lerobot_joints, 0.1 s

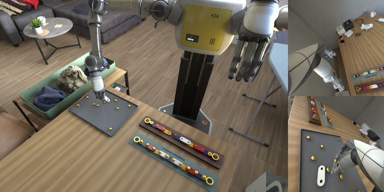R joints 13 93 -69 105 -2 7 66, 424 -488 61, 0 0 -100, 80 60 0, 2, tips 18 40 121, 19 67 123, 7 49 68, -11 47 61. L joints 100 63 -58 123 83 -96 81, 580 127 582, 0 0 -100, -100 0 0, 104, tips 9 10 133, 25 -112 135, 6 -113 135, -11 -113 131. Torso joints 774. Base. Camera 1056 45 863, -66 -27 -71, -37 93 -1
{"right_j1.pos": 12.9, "right_j2.pos": 92.7, "right_j3.pos": -69.1, "right_j4.pos": 104.8, "right_j5.pos": -2.3, "right_j6.pos": 7.1, "right_j7.pos": 66.3, "right_grip.pos": 2, "right_thumb_x.pos": 17.9, "right_thumb_y.pos": 39.5, "right_thumb_z.pos": 121.5, "right_index_x.pos": 18.5, "right_index_y.pos": 66.9, "right_index_z.pos": 123.1, "right_middle_x.pos": 6.9, "right_middle_y.pos": 48.7, "right_middle_z.pos": 67.6, "right_ring_x.pos": -11.0, "right_ring_y.pos": 46.9, "right_ring_z.pos": 60.6, "left_j1.pos": 99.8, "left_j2.pos": 62.7, "left_j3.pos": -58.1, "left_j4.pos": 122.7, "left_j5.pos": 83.2, "left_j6.pos": -96.3, "left_j7.pos": 81.3, "left_grip.pos": 100, "left_thumb_x.pos": 8.8, "left_thumb_y.pos": 10.0, "left_thumb_z.pos": 133.1, "left_index_x.pos": 24.9, "left_index_y.pos": -112.4, "left_index_z.pos": 134.9, "left_middle_x.pos": 6.5, "left_middle_y.pos": -112.6, "left_middle_z.pos": 135.3, "left_ring_x.pos": -11.3, "left_ring_y.pos": -113.2, "left_ring_z.pos": 131.3, "t1.pos": 774.5, "forward.pos": 0.0, "left.pos": 0.0, "turn_left.pos": 0.0}

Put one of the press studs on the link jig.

{"right_j1.pos": 21.5, "right_j2.pos": 92.2, "right_j3.pos": -76.9, "right_j4.pos": 111.1, "right_j5.pos": -4.3, "right_j6.pos": -0.5, "right_j7.pos": 70.7, "right_grip.pos": 0, "right_thumb_x.pos": 18.0, "right_thumb_y.pos": 44.7, "right_thumb_z.pos": 120.4, "right_index_x.pos": 19.5, "right_index_y.pos": 61.1, "right_index_z.pos": 121.0, "right_middle_x.pos": 6.9, "right_middle_y.pos": 48.0, "right_middle_z.pos": 68.2, "right_ring_x.pos": -11.0, "right_ring_y.pos": 47.0, "right_ring_z.pos": 60.6, "left_j1.pos": 99.8, "left_j2.pos": 62.7, "left_j3.pos": -58.1, "left_j4.pos": 122.7, "left_j5.pos": 83.2, "left_j6.pos": -96.3, "left_j7.pos": 81.3, "left_grip.pos": 100, "left_thumb_x.pos": 8.8, "left_thumb_y.pos": 10.0, "left_thumb_z.pos": 133.1, "left_index_x.pos": 24.9, "left_index_y.pos": -112.4, "left_index_z.pos": 134.9, "left_middle_x.pos": 6.5, "left_middle_y.pos": -112.6, "left_middle_z.pos": 135.3, "left_ring_x.pos": -11.3, "left_ring_y.pos": -113.2, "left_ring_z.pos": 131.3, "t1.pos": 774.4, "forward.pos": 0.0, "left.pos": 0.0, "turn_left.pos": 0.0}
